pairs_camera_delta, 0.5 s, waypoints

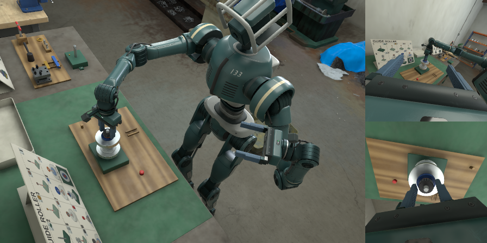R -303 42 1174, -16 68 72, -82 -50 29, 46. L 188 55 923, -96 -24 12, 26 -72 64, 110. Base. Camera 1095, 15 -68 -72

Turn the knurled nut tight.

R: position x=+1 y=+0 z=+0 rotation rx=+9.6 ry=-42.4 rz=-45.0 | L: position x=+0 y=+1 z=+0 | base forward=+0 left=+0 turn_left=+0.0
